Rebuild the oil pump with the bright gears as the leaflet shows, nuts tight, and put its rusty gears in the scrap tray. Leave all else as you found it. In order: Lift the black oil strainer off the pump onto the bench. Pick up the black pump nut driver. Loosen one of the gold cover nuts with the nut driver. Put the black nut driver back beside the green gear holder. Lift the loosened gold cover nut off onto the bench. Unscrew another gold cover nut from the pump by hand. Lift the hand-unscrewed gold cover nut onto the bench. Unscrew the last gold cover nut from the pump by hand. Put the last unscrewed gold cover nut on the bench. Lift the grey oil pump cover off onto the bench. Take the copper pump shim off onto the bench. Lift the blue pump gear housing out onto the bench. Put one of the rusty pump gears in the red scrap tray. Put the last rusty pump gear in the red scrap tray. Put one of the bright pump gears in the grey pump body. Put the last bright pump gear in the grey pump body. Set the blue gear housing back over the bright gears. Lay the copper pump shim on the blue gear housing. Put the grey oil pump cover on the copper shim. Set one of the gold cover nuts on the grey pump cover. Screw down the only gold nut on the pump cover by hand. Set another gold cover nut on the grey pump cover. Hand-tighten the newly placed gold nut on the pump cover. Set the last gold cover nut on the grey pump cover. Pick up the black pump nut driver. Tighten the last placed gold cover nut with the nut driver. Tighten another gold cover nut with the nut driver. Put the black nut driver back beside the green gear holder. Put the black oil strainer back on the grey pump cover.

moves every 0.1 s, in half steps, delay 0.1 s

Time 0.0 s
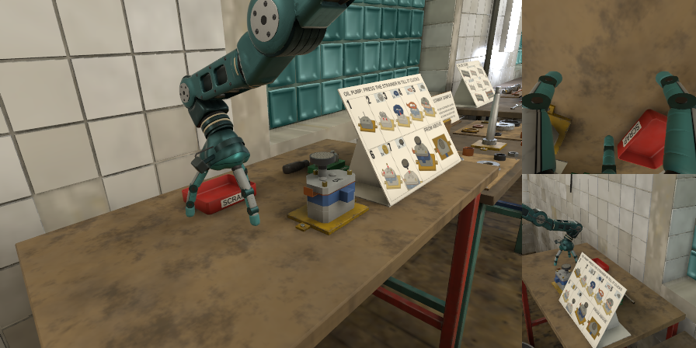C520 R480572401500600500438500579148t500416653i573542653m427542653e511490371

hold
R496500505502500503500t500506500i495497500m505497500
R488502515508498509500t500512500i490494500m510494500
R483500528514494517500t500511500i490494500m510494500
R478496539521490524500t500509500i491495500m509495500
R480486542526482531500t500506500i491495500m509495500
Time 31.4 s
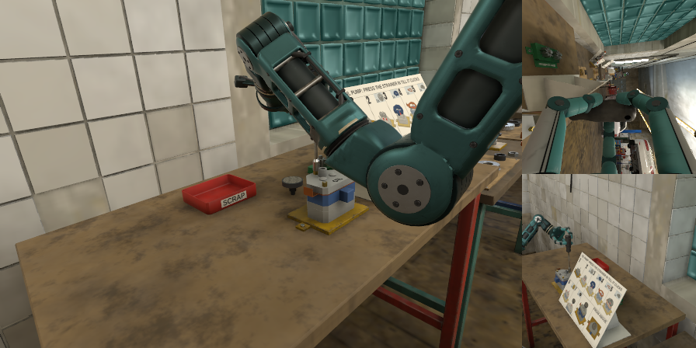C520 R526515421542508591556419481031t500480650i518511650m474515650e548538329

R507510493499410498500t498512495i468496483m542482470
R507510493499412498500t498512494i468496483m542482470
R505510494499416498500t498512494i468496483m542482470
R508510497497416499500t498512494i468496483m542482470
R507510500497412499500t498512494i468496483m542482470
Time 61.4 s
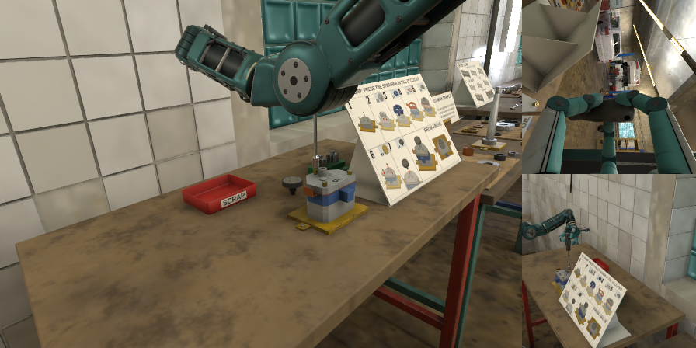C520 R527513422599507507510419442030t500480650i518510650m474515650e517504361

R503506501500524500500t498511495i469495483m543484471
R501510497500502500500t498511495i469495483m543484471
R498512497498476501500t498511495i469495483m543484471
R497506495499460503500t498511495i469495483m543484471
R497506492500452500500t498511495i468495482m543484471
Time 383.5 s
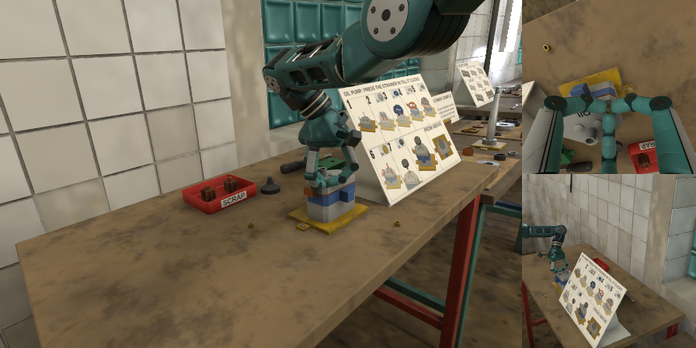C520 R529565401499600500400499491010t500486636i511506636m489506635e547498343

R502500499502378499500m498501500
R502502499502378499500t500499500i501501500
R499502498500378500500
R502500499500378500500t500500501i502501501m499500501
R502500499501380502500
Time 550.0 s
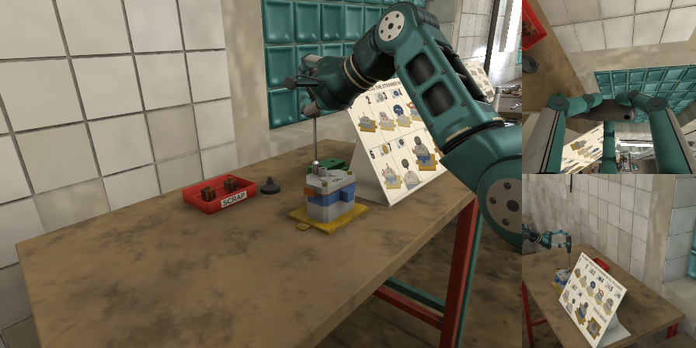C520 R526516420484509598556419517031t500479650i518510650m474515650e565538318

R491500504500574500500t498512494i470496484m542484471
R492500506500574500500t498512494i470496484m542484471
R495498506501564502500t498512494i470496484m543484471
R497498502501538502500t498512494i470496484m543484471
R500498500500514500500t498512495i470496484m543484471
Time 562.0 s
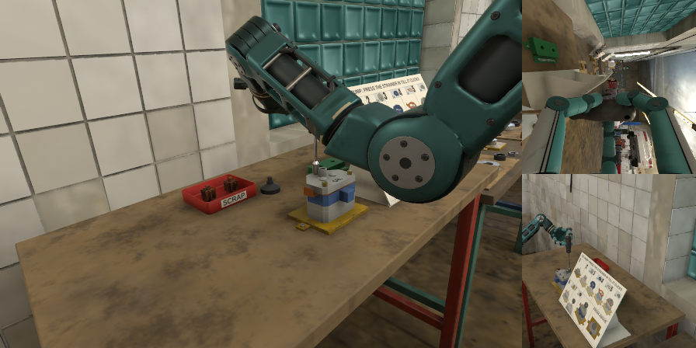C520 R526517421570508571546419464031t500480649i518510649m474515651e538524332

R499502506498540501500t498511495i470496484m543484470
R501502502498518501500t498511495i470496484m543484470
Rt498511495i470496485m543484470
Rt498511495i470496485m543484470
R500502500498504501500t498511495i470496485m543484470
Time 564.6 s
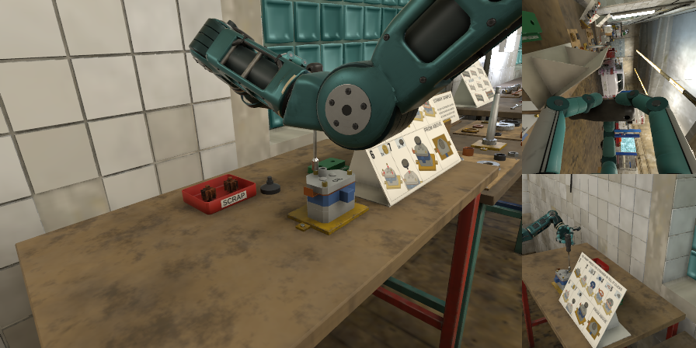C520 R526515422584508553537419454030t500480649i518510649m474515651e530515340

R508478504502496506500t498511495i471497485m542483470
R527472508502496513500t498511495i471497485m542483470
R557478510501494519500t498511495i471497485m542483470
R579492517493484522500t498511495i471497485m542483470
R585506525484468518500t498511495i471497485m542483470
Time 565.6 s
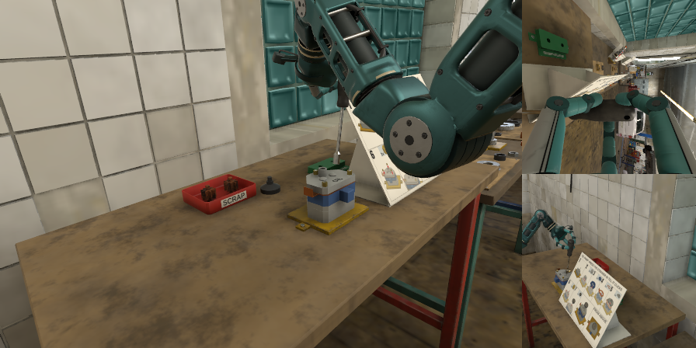C520 R543514431544534583565424497030t500479649i518510649m474515651e552526340

R476492511497440499500t498511495i471497485m542483470
R475486505501440497500t498512495i471497485m542483470
R473480499504440499500t498512495i471497485m542483470
R472474495509440499500t498512494i471497485m542483470
R473468489513442498500t498512494i471497485m542483470
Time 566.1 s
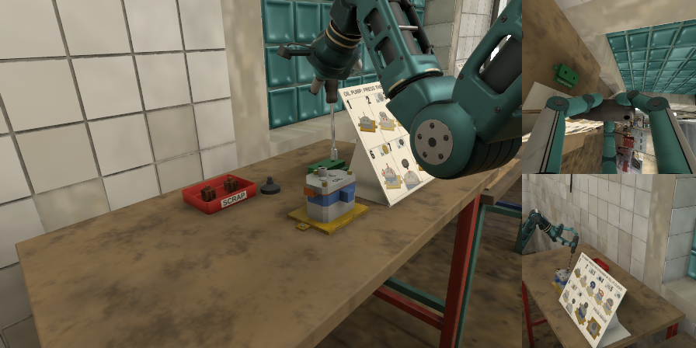C520 R535510433496532595557423528030t500479650i518510649m474515651e560528341

R479462483516442499500t498512494i471497485m542483470
R487456477520442501500t498512494i471497485m542483470
R503452472524444500500t498512494i471497485m542483470
R519452468529446500500t498511494i471497485m542483470
R544468465526452502500t498511494i471497485m542483470
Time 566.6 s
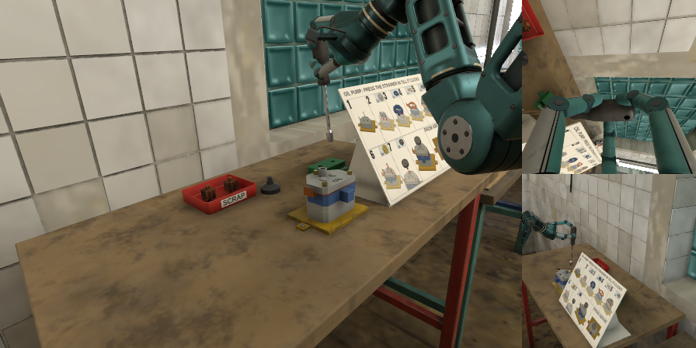C520 R532498426451514586539415537030t500479649i518510649m474515650e571528343

R573494465519460504500t498512495i471497485m542483470
R576528466507470507500t498512495i471497485m542483470
R554556466496478508500t498511495i471497485m542483470
R522566468488484508500t498512495i471497486m542483471
R501562473486488507500t498512495i471497486m542483471
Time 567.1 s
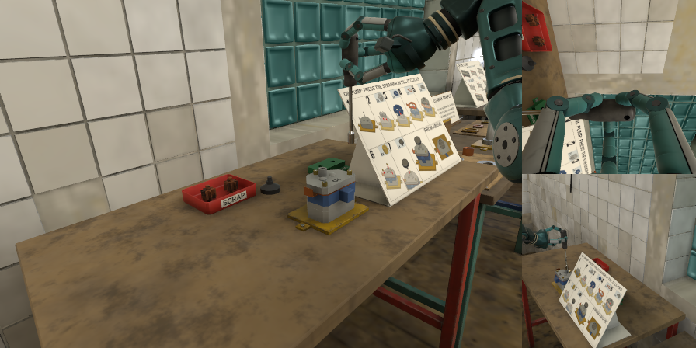C520 R546506417430507571534416542030t500479649i518510649m474515650e582531336

R492546481489492505500t498512495i471497485m542483470
R494532492t498512495i471497485m542483471
R499520498t498512494i471497485m542483470
R500512500t498512494i471497485m542483470
Rt498512494i471497485m542483470
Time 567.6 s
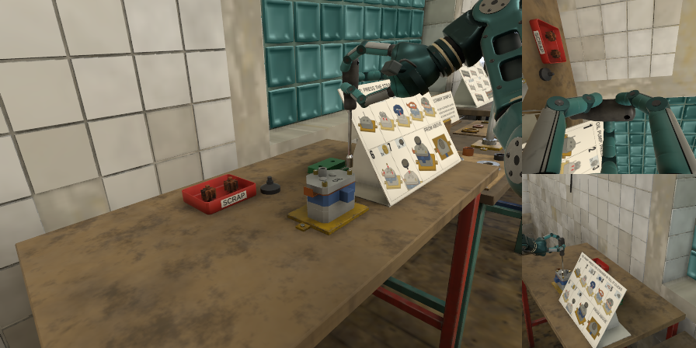C520 R545514414427508568535419547030t500480650i518510649m474515650e581534331

R500500500500498500500t498512495i471497485m542483471
R500500500t498512495i471497485m542483471
R500500500500500500500t498512494i471497485m542483470
Rt498512494i471497485m542483470
Rt498512494i471497485m542483470
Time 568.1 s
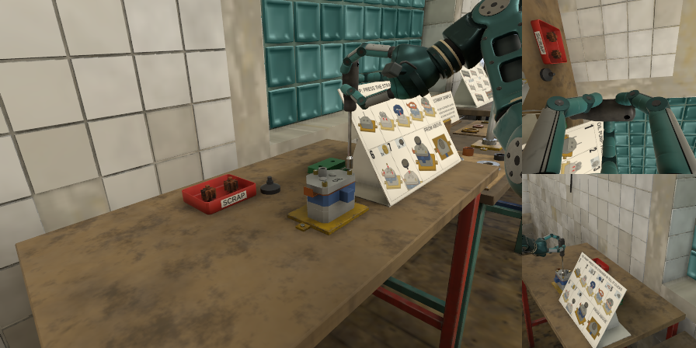C520 R544514414427508568534419547030t500480650i518510649m474515650e581533332

Rt498512494i471497485m542483470
R499500498t498512495i471497485m542483471
R501504497t498512495i471497485m542483471
R501508497t498512494i471497485m542483470
R501508497t498512494i471497485m542483470
R499506498500502500500t498512494i471497485m542483470
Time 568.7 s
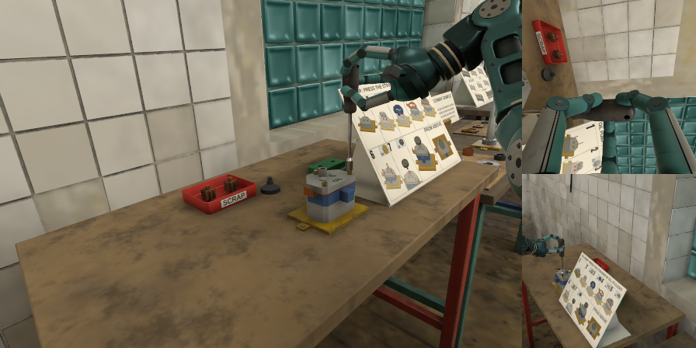C520 R544515414427508568534419547030t500480650i518510649m474515650e581534330

R500504500500506500500t498512494i471497485m542483470
R497506499500514500500t498512495i470497485m542483471
R496506501499524498500t498512495i470497485m542483471
R494506499499536498500t498511495i470497485m542483471
R493508500497548499500t498512494i470497484m542483470
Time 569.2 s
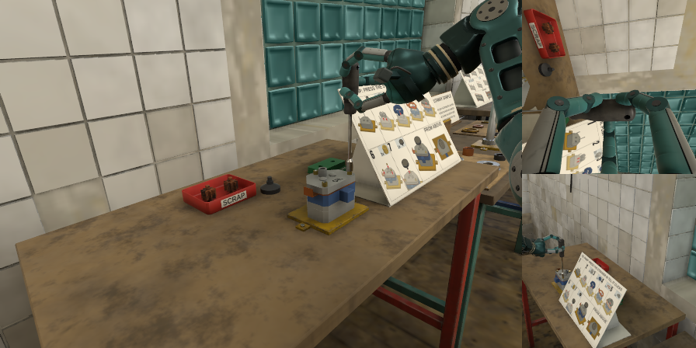C520 R544515414438508578541419541031t500480650i518510649m474515650e578536325

R491508501498556501500t498512494i470497484m542483470
R491500501500558500500t498512494i471497485m542483470
R492498498500558500500t498511494i471497485m542483470
R493498500500560500500t498511495i471497486m542483470
R494498502500560500500t498511495i471497486m543483470
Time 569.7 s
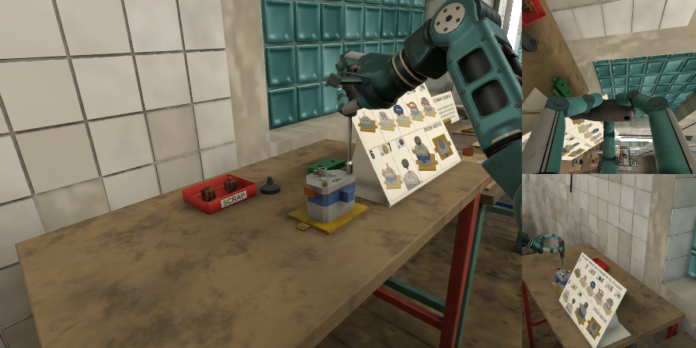C520 R543516415483509598556419517030t500480649i517510649m474515651e572539312

R495500503500560500500t498511495i472498486m543482470
R495498503503548501500t498511495i472498486m543482469
R497498499t498511495i472498487m543482469
R502498499500510500500t498511496i472498488m543482469
Rt498510496i473499488m543482469
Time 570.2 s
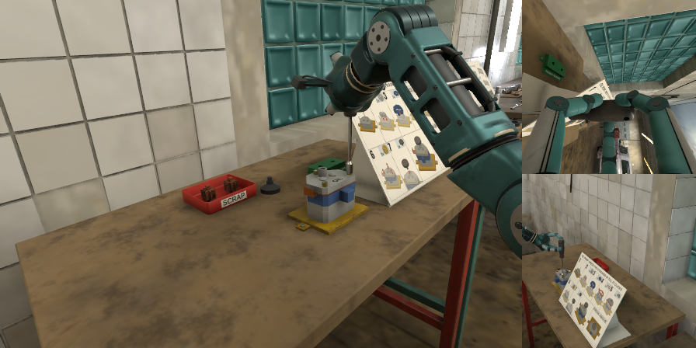C520 R543516416513508599559419499030t500480649i517510648m473515652e568539312

Rt498510496i473499488m543482469
R502500499500494500500t498510495i473499488m543482468
R503504498499480498500t498511495i473499488m543482468
R505502497499472498500t498510495i473499488m543482468
R505500497497474499500t498510496i473498488m543482469
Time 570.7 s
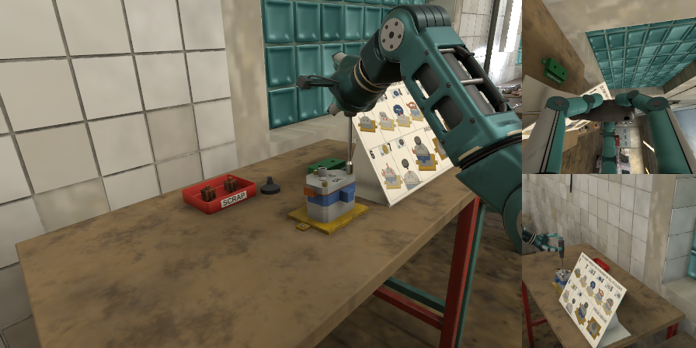C520 R543516415501508600558419506030t500480649i517510648m474515651e570539311

R503496498498480501500t498511495i472498487m542482469
R502494499500484500500t498511495i472498487m542482470
R500492500500490500500t498511495i472498487m542482470
R500490500t498511495i472498487m542482470
R502490499t498511495i472498487m542482470
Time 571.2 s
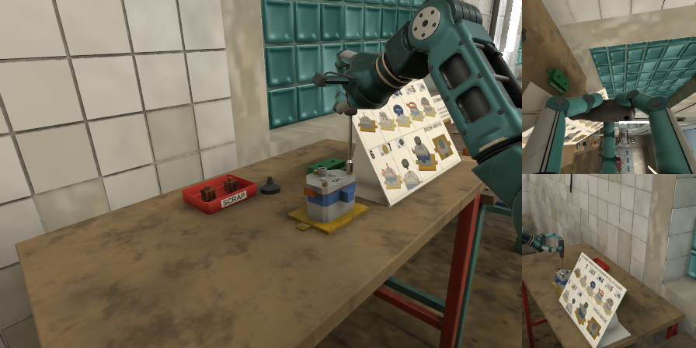C520 R543515415489508599557419513030t500480649i517510649m474515651e571539312

R502494499499500498500t498511495i472498487m542482470
R500498500t498511495i472498487m542482470
Rt498511495i472498487m542482470
Rt498511495i472498486m542482470
R500492500503498501500t498511495i472498486m542482470
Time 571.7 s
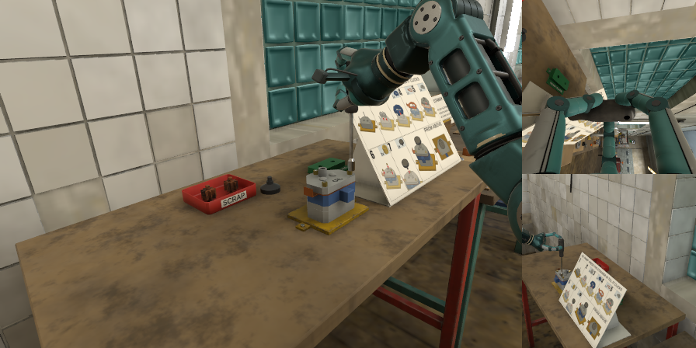C520 R544515415489509599557419514030t500480649i517510649m474515651e571539313

R498478501t498511495i472498486m542482470
R496470505503490501500t498511495i472498486m542482470
R490476507500476500500t498511495i472498486m542482470
R479490497498460497500t498511495i472498486m542482470
R459498479497448495500t498511495i472498486m542482470
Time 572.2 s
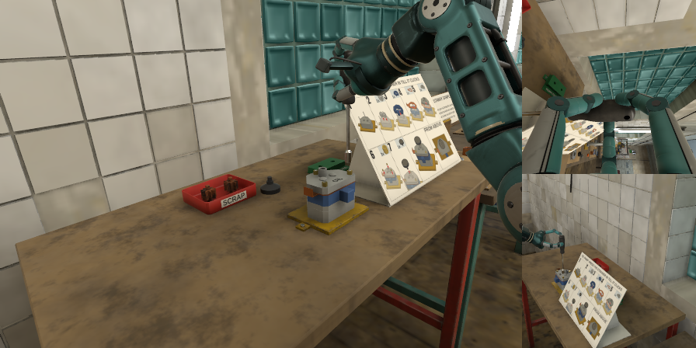C520 R541510416473508596554419522030t500480649i517510649m474515651e572538319

R448500463498442497500t498511495i472498486m542482470
R447498451499442498500t498511495i472498486m542482470
R458496449502444499500t498511495i472498486m542482470
R470492453503448501500t498511495i472498486m542482470
R486498461502456503500t498511495i472498486m542482470
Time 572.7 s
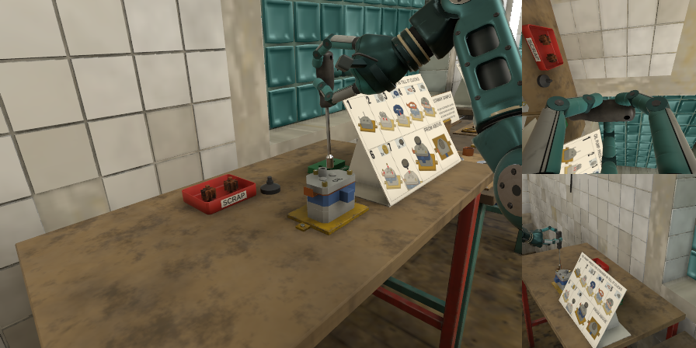C520 R528509404431509572535418544030t500480649i517510649m474515651e574537324

R500510471498468504500t498511495i472498486m542482470
R506520484497480502500t498511495i472498486m542482470
R504522492498490501500t498511495i472498486m542482470
R501518497t498511495i472498486m542482470
R497510499t498511495i472498486m542482470
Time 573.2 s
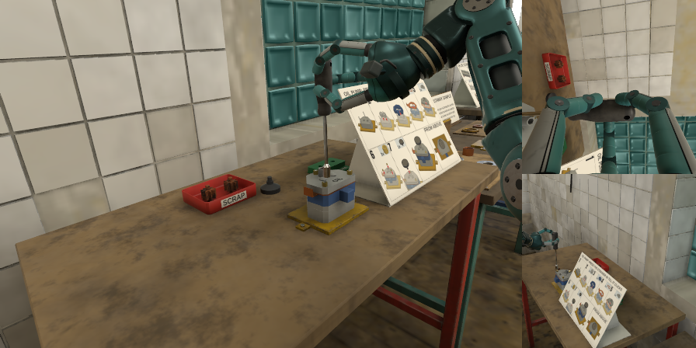C520 R528513399420508559529419550030t500480649i517510649m474515651e576537323

R498504501t498511495i472498486m542482470
Rt498511495i472498486m542482470
Rt498511495i472498486m542482470
Rt498511495i472498486m542482470
Rt498511495i472498486m542482470
Rt498511495i472498486m542482470
Rt498511495i472498486m542482470
R500500500498500501500t498511495i472498486m542482470
R500498500499500503500t498511495i472498486m542482470
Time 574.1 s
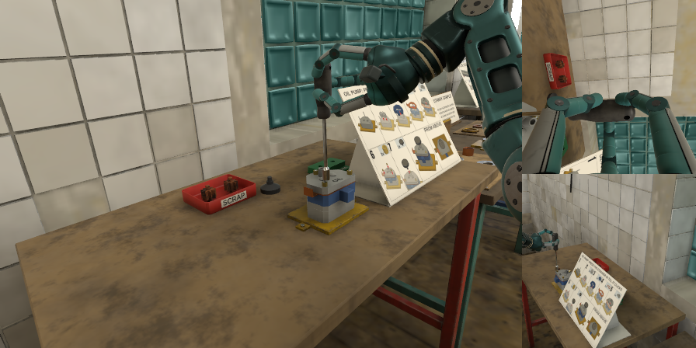C520 R528514399420508559529419551030t500480649i517510649m474515651e576537323

Rt498511495i472498486m542482470
Rt498511495i472498486m542482470
Rt498511495i472498486m542482470
Rt498511495i472498486m542482470
R500502500t498511495i472498486m542482470
Rt498511495i472498486m542482470
Rt498511495i472498486m542482470
Rt498511495i472498486m542482470
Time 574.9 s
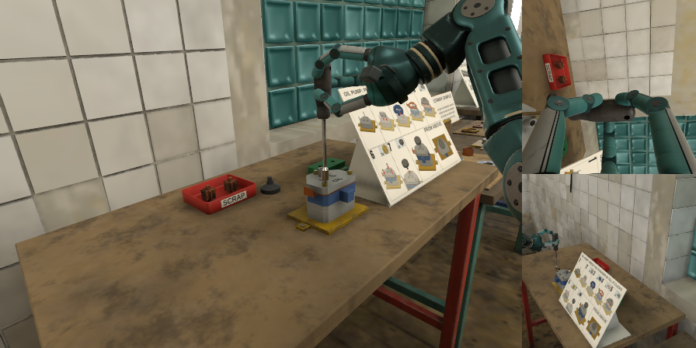C520 R528514399420507560530419551030t500480649i517510649m474515651e576537323

Rt498511495i472498486m542482470
Rt498511495i472498486m542482470
Rt498511495i472498486m542482470
R498502501t498511495i472498486m542482470
R498504501t498511495i472498486m542482470
R500506500t498511495i472498486m542482470
R500506500t498511495i472498486m542482470
R500506500498502501500t498511495i472498486m542482470
R499506498498506501500t498511495i472498486m542482470
